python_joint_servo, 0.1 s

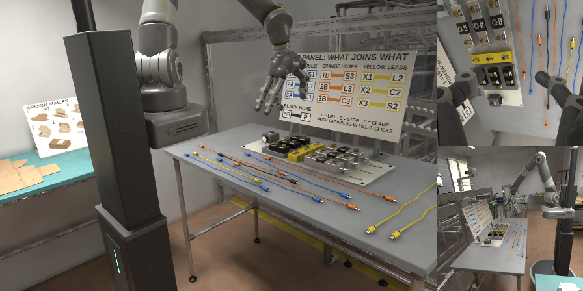R joints -41 20 -59 126 -134 -40 -18, 528 -88 288, 24 -1 -97, -94 25 -24, 78, tips 0 -52 176, 30 125 157, 0 49 178, -30 125 157. Torso joints 910. Base. Camera -375 -801 521, 58 75 -32, 77 -63 -8
arm.servo_j([-0.708, 0.341, -1.022, 2.200, -2.337, -0.696, -0.308])
arm.gripper.move(0.078)
arm.move_thumb(0.000, -0.052, 0.176)
arm.move_index(0.030, 0.125, 0.157)
arm.move_middle(0.000, 0.049, 0.178)
arm.move_ring(-0.030, 0.125, 0.157)
torso.move(0.910)
base.move(0.000, 0.000, 0.000)

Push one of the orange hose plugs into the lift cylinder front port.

arm.servo_j([-0.789, 0.404, -1.081, 2.169, -2.368, -0.765, -0.256])
arm.move_middle(0.000, 0.050, 0.178)
